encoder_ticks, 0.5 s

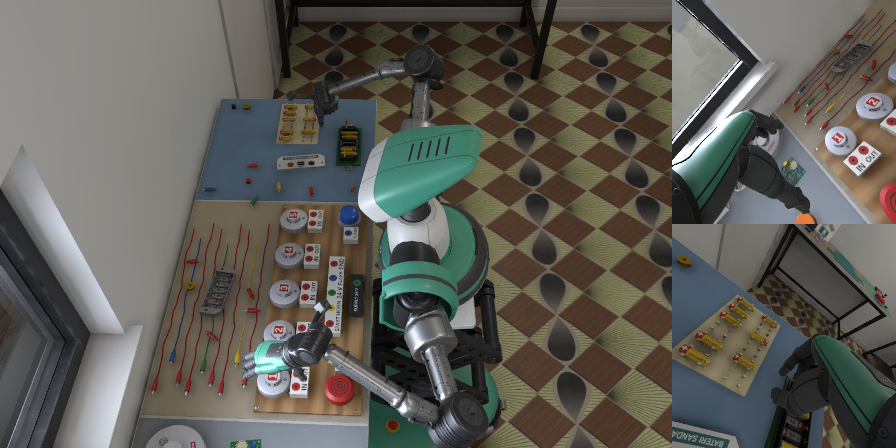R joints 30 124 -45 111 74 -65 105, 338 -628 92, 3 0 -100, 0 -100 0, 9, tips 15 30 124, 15 64 125, 7 43 74, -9 40 66, -22 39 59. L joints 101 110 -61 128 105 -77 7, 359 375 245, 0 0 -100, -97 26 0, 96, tips 15 12 123, 21 -106 124, 4 -106 125, -13 -107 122, -28 -104 102. Torso joints 220. Base. Camera 145 1052 1563, 6 -64 -77, -100 -5 -4
2384,3453,1541,3309,2890,1311,3247,9,15,30,124,15,64,125,7,43,74,-9,40,66,-22,39,59,3194,3298,1356,3510,3243,1166,2131,96,15,12,123,21,-106,124,4,-106,125,-13,-107,122,-28,-104,102,220,0,0,2048

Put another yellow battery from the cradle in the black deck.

2178,3219,1856,3144,2769,1182,3229,9,15,29,124,15,64,125,7,43,74,-10,40,66,-21,39,59,3195,3297,1359,3509,3244,1164,2132,96,15,12,123,21,-106,124,4,-106,125,-13,-107,122,-28,-104,102,219,0,0,2048
